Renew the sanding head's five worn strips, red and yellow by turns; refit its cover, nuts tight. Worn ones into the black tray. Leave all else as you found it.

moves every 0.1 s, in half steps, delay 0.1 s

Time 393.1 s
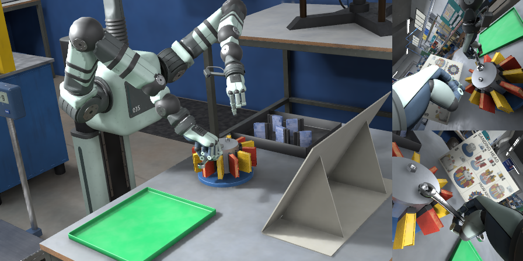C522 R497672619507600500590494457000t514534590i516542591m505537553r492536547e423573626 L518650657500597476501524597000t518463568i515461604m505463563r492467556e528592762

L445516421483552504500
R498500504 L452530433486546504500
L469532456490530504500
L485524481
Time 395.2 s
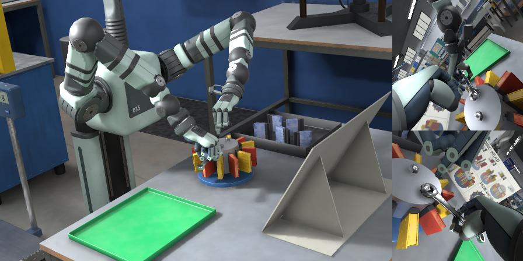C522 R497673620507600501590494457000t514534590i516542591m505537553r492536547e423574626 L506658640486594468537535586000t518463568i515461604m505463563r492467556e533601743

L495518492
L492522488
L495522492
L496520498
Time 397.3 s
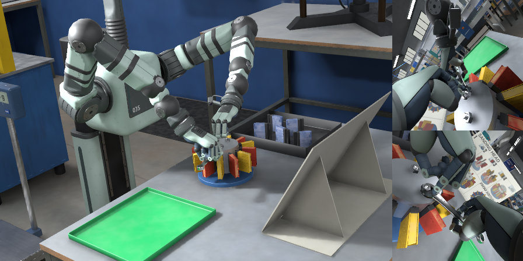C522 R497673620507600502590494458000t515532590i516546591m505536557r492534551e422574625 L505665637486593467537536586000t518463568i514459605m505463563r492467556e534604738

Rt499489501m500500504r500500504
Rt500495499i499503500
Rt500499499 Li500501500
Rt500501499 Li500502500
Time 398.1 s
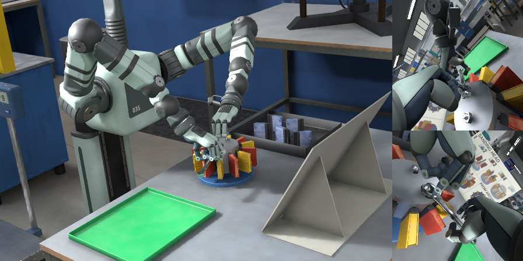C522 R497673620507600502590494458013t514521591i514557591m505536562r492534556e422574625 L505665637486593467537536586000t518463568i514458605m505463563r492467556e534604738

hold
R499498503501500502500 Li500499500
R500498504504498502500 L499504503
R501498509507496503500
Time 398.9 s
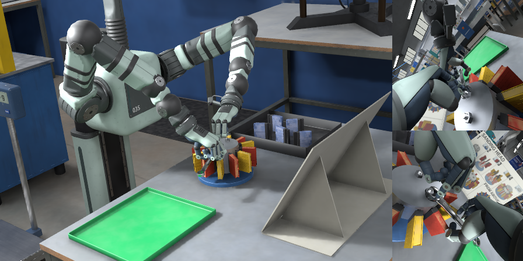C522 R497673622505600508592499460013t514521591i514557591m505536562r492534556e422575624 L505665637486593467537536586000t518463568i514459605m505463563r492467556e534604738

Li500504498
R499498503 Li500502499
Li500503499
Li500501499
Li500502499
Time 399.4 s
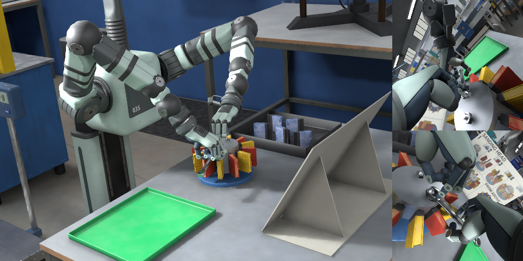C522 R497673623504599509592499461013t514521591i514557591m505536562r492534556e421575623 L505665637486593467537536586000t518463568i514459605m505463563r492467556e534604738

Li500503499
Li501507497
Rt500501500i500499500 Li501508497
R498500501t501505500i501495500
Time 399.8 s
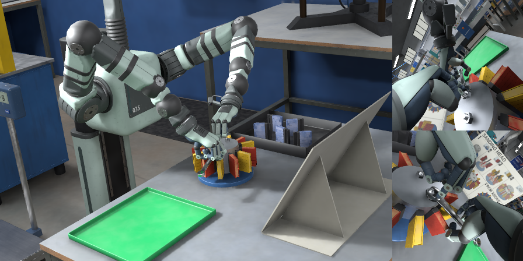C522 R497673623504599509592499461013t514521591i514557591m505536562r492534556e421575623 L505665637486593467537536586000t518463568i514460604m505463563r492467556e534604738

Li501505498
Ri500495500 Li501506497
R498500501t500502500i500495500 Li501507497
hold
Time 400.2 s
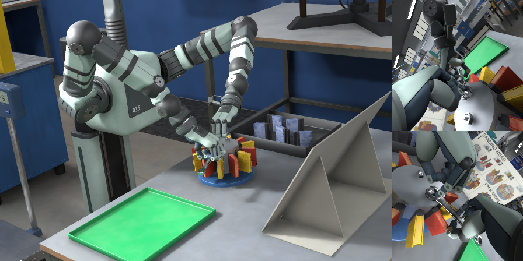C522 R497673623504599509592499461006t515526591i515552592m505536562r492534556e421575623 L505665637486593467537536586000t518463568i515462603m505463563r492467556e534604738

Rt500502500i500501500
Rt500503500 Li501507496
hold
Rt500504500
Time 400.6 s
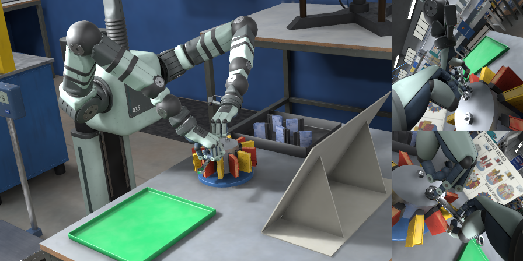C522 R497673623504599509592500461003t515528591i515552592m505536562r492534556e421575623 L505665637486593467537536586000t518463568i517466602m505463563r492467556e534604738

Rt500504500 Li499506497
R499498503t500501500 Li499504498
Rt500502497i500496498m500500499r500500499
Rt501506495i502492496m500500497r500500497
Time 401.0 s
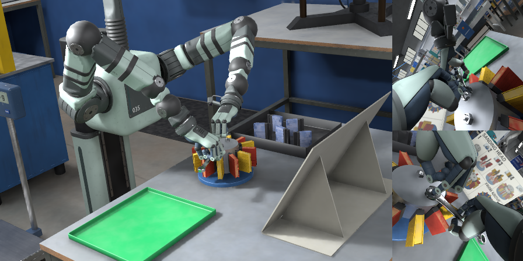C522 R497673623504599509592499461001t515531591i515552592m505536562r492534556e421575623 L505665637486593467537536586000t518463568i516468601m505463563r492467556e534604738

Rt501509494i502490495 Li502505498
Rm500500497r500500498
R499498503t501509496i501493497m500500498r500500498
Ri501494497m500500498r500500498 Li502506497
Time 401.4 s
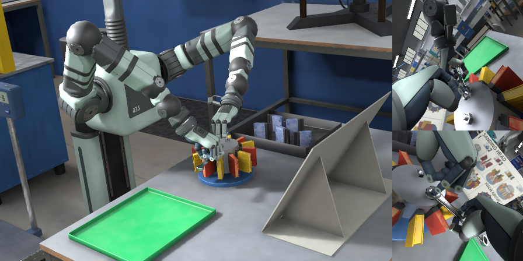C522 R497673623504600509592499461000t515535588i516545589m506537557r492534553e421575623 L505665637486593467537536586000t518464568i516468601m505463563r492467556e534604738

Rt501508496i501494497m500500498r500500498 Li502504497
Rt501508496i501493497m500500498r500500498 L500500504i501503498
Rm500500498r500500498 L500496504
Rt501509495m500500498r500500498 L500492504i500501500
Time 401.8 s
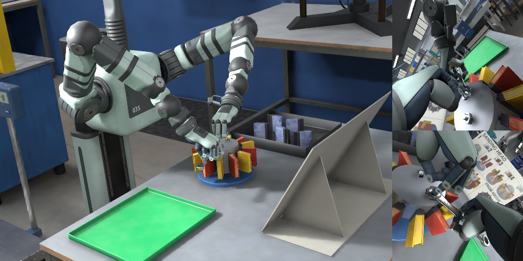C522 R497673623504599509592499461000t515536589i516544590m506537555r492534550e421575623 L505665637486594468537535586000t518463568i516467601m505463563r492467556e534604738

Ri502492496m500501498r500501498 L499488506
L499490506e503504505
Rt502510495 L499496506i500501499
Rr499501499 L500504504i499498501
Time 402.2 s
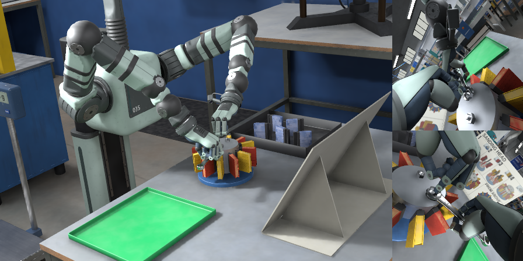C522 R497673623504599509592499461000t515536589i516544590m506538553r492535548e421575623 L505664638486594468537535586000t518464568i515466602m505463563r492467556e534604739

L498508501
Rt502510494i502491495 L498510501i499496502
L498508501i499496501
hold
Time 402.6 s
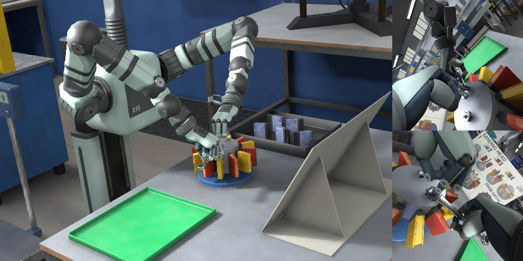C522 R497673623504599509592499461000t515536590i516544591m506538553r491536547e422575623 L505665638486594467537535586000t518463568i515462604m505463563r492467556e535605739

Rt501507496i501494497 L498504501
Rt501504497i501496498 L498504501
Li499494502
hold
Li499496501
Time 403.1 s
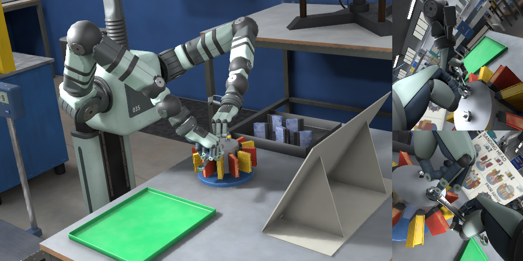C522 R497673623504599509592499461000t514536590i516544591m506538553r491536547e422575623 L505665638486593467537536586000t518463568i515462604m505463563r492467556e535605739

Li499497501
hold
Li499497501
Rt501503498i500498499m500500501 Li500499500
Rt500497500i499504500m500499504r501499503
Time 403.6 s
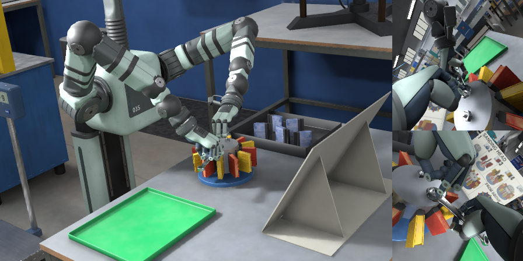C522 R497673623504599509592500461000t514536590i516544591m506538553r491536547e422575623 L505665638486593467537536586000t518463568i514458605m505463563r492467556e535605739

Rt500490501i498510501m500498507r501499504
Rt500487501i498511500m500500505r501497506 Li499497501
Rt500488501i499508500m500500503r500499506 Li500501500
Rt500495500m500500504
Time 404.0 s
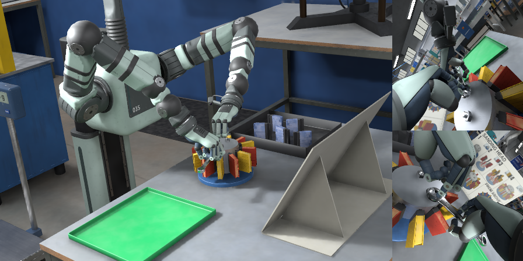C522 R497673623505599509592499461005t514527591i515553592m506536559r492534551e422575623 L505665638486593467537536586000t518463568i514457605m505463563r492467556e535605739

Li501504499
hold
Li500503499
Li500503499
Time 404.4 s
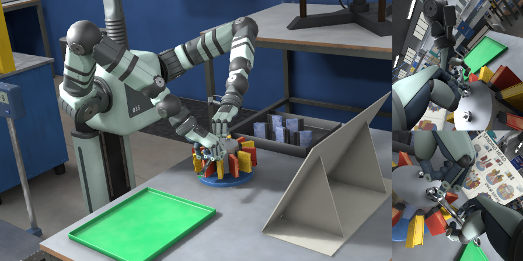C522 R497673623504599509592499461011t514522591i514556591m506536562r492534555e422575623 L505665638486593467537536586000t518463568i514457605m505463563r492467556e535605739

Li500504499
hold
R498498501 Li501504499
R498496501
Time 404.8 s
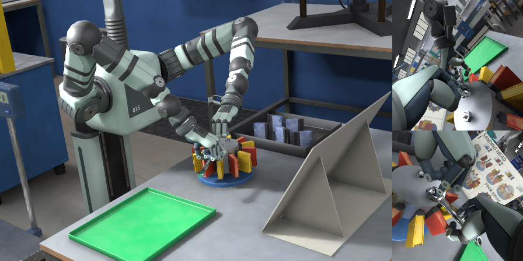C522 R497673623504599509592499461011t514522591i514556591m506536563r492534555e422575623 L505665638486593467537536586000t518463568i514459605m505463563r492467556e535605739

hold
R498496501 Li500503499
hold
hold
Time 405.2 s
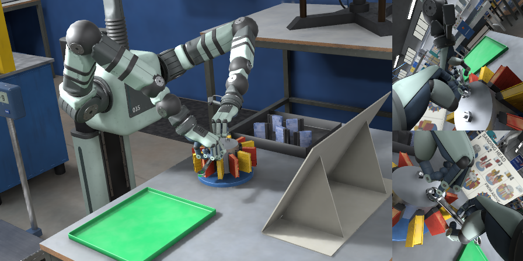C522 R497672623504599509592499461011t514522591i514556591m506536563r492534555e421575623 L505665638486593467537536586000t518463568i514460605m505463563r492467556e535605739

hold
hold
hold
hold
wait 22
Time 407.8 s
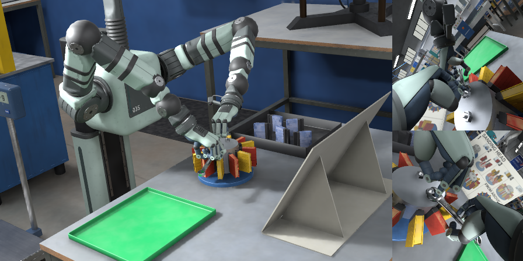C522 R497672623504599509592499461011t514522591i514556591m506536563r492534555e421575623 L505665638486593467537536586000t518463568i514460605m505463563r492467556e535605739

hold
Li500502499
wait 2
Li500502499
L499504503
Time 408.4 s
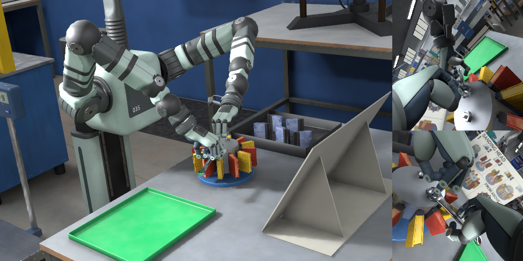C522 R497672623504599509592499461011t514522591i514556591m506536563r492534555e421575623 L505665638486593467537536586000t518463568i515462604m505463563r492467556e535605739

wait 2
Li500501499
Li500500499
hold
Li500499500
Li500499500
hold
Rt500502499i500499500 Li500498500
Rt500505499i500495500
Rt500505500 Li499497500
Ri501495500 Li499497500
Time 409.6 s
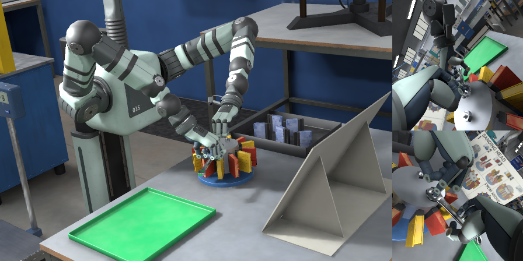C522 R497672623504599509592499461009t514524590i515555591m506536563r492534555e421575623 L505665638486593467537536586000t518464568i515462604m505463563r492467556e535605739

Ri500501500 Li499496501
Rt500501500i500501500 Li499495501
Rt500502500 Li499495501
Rt500503500 Li499494501
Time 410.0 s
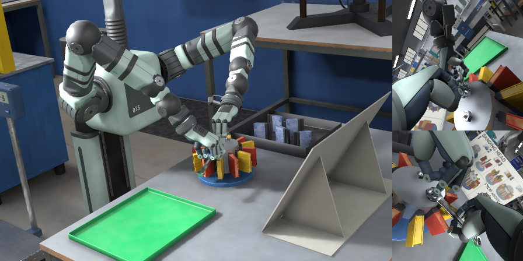C522 R497672623504599509592499461004t515528591i515553592m506536563r492534555e421575623 L505665638486593467537536586000t518464568i515461604m505463563r492467556e535605739

Rt500504500 Li499494501
R500498500t500500499i500498499 Li499493501
Rt501501498i501495498m500500498r500500498 Li498493501
Rt501502498m500500497 Li498492501
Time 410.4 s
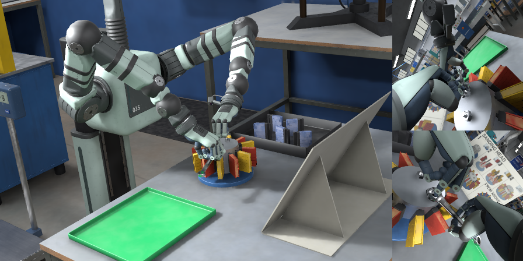C522 R497672623504600509592500461003t514530591i515554592m506536563r492534555e421575623 L505665638486593467537536586000t518463568i515460604m505463563r492467556e535605739

Rr500500497 Li498492501
Rm500500497 Li498491501
Rr500500498 Li498491501
Rm500500497r500500498 Li498491501
Rt500503499r500500498 Li498490502
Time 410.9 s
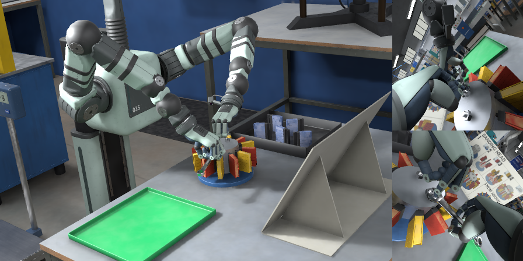C522 R497672623504600509592499461002t515529590i515552591m506536558r492534551e421575623 L505665638486593467537536586000t518463568i514459605m505463563r492467556e535605739

hold
Rm500500498r500501498
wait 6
Li498492501
hold
Rt502504499m500501499r500501499
hold
Rt502504498i500496498
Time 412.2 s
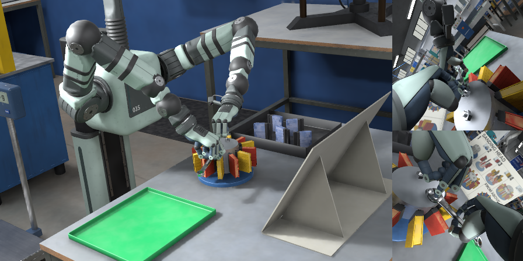C522 R497672623504599509592499461002t514529590i515552591m506537554r492536548e421575623 L505665638486593467537536586000t518463568i514458605m505463563r492467556e535605739

Rt502506497i501494498
Ri501493497m500500499
Rt501506497r500500499
Rt501507497
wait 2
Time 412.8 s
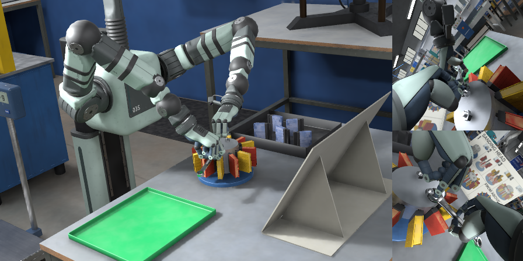C522 R497672623504599509592499461002t514530590i515551591m506537553r492536547e421575623 L505665638486593467537536586000t518463568i514458605m505463563r492467556e535605739

Rt502510495i502491495
Ri502490495
Rt502510495 Li499493501
hold
Rt502506497i501493497
Rt501503499i500496498m500500501r500500501
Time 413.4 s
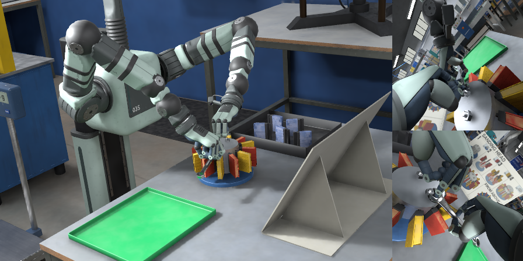C522 R497672623504599509592499461001t514530590i515551591m506537553r492536547e421575623 L505665638486593467537536586000t518463568i514457605m505463563r492467556e535605739

Rt501502499m500500503r500499503
hold
Rm500500503r500499503 L498502501i499493501
L498494501
L498482501500498500500i499494501
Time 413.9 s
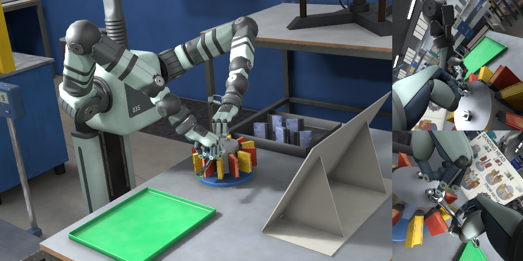C522 R497672623504599509592499461002t514530590i515551591m506537557r492535550e421575623 L505665638486594467537535586000t518463568i514457605m505463563r492467556e535605739

Rm500499501 L500454504500496500500i499497500
L507430515502492499500i500503499
L525420543507474496500i501504499
L544428572511456495500
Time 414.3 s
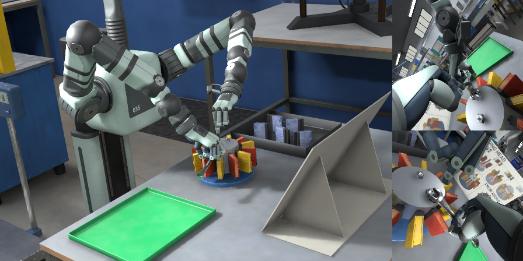C522 R497672623504599509592500461001t515529590i515551591m506536558r492535551e421575623 L507655640488594468532534588000t518463568i514459605m505463563r492467556e533600743

L557450592517444496500
L565472601518438498500e470472583
L569488603519436500500e472484575
L571496604520436501500e472486561
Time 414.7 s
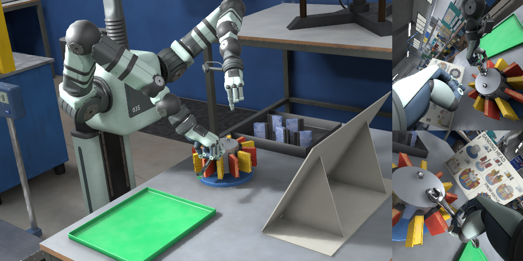C522 R497672623504599509592499461001t515529590i515551591m506536558r492535551e421575623 L520645660501597477493523597000t518463568i515460605m505463563r492467556e527590761

L571498604519434504500
L571500604518434505500
L570506605517434508500
L568510599515438509500
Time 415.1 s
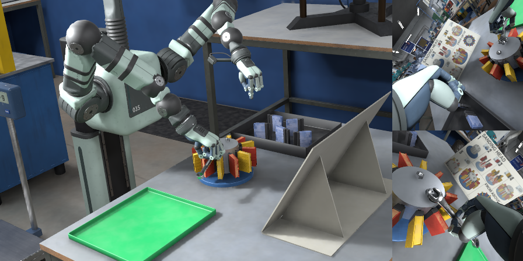C522 R497672623504599509592499461001t515529590i515551591m506536558r492535551e421575623 L536645683505599491448510585000t518463568i515460605m505463563r492467556e521588774

L554518577513452509500
L536526553509466506500
L517518527
L503506508503494501500
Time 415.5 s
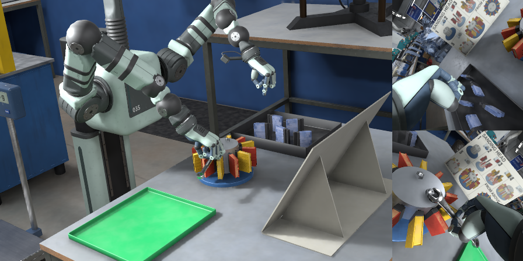C522 R497672623504599509592500461001t515529590i515551591m506536558r492535551e421575623 L546650698500600500423500564000t518463568i515460605m505463563r492467556e519589779

R497498502
Rt501505498i501496498
hold
Rt501504499i501497499
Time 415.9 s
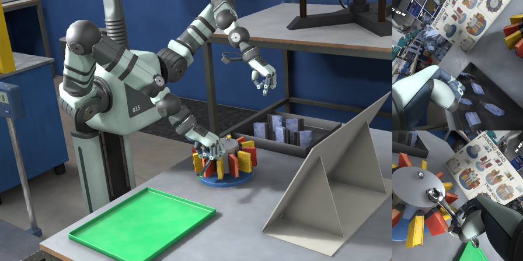C522 R497672623504599509592499461001t515530590i515551591m506536558r492535551e421575623 L546650698500600500423500563000t518463568i515460605m505463563r492467556e519589778

hold
hold
R497498499
R498498497i500496498
R497498495
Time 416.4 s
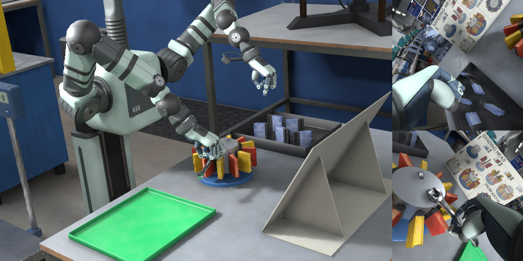C522 R497672623504599509592500461001t515530591i516551592m506536558r492535551e421575623 L546650698500600500423500563000t518463568i515460605m505463563r492467556e519589778

R497498492
R497496492t500504498m500501499r500500499
R496492490t500505497i501495497m500501498
R497490492
